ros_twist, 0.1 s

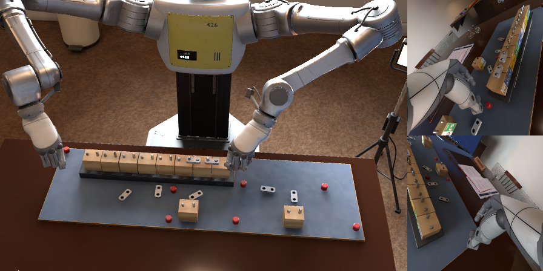R 639 -349 137, 0 0 -100, 82 57 0, 14, tips 16 29 122, 18 72 124, 7 47 80, -11 44 71. L 586 148 104, 4 -2 -100, -77 63 -4, 14, tips 16 -29 122, 18 -72 123, 7 -47 80, -11 -44 71. Base. Camera 1441 103 1116, -69 -5 -72, -7 100 1

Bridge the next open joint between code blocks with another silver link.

right_twist: {linear: {x: 0.000, y: -0.006, z: -0.002}, angular: {x: 0.00, y: 0.00, z: 0.00}}
right_gripper: {position: 0.014}
right_thumb: {thumb_x: 0.000, thumb_y: 0.000, thumb_z: 0.000}
right_index: {index_x: 0.000, index_y: 0.000, index_z: 0.000}
right_middle: {middle_x: 0.000, middle_y: 0.000, middle_z: 0.000}
right_ring: {ring_x: 0.000, ring_y: 0.000, ring_z: 0.000}
left_twist: {linear: {x: 0.032, y: 0.147, z: -0.020}, angular: {x: -0.04, y: 0.00, z: -0.80}}
left_gripper: {position: 0.014}
left_thumb: {thumb_x: 0.000, thumb_y: 0.000, thumb_z: 0.000}
left_index: {index_x: 0.000, index_y: 0.000, index_z: 0.000}
left_middle: {middle_x: 0.000, middle_y: 0.000, middle_z: 0.000}
left_ring: {ring_x: 0.000, ring_y: 0.000, ring_z: 0.000}
cmd_vel: {linear: {x: 0.000, y: 0.000}, angular: {z: 0.00}}
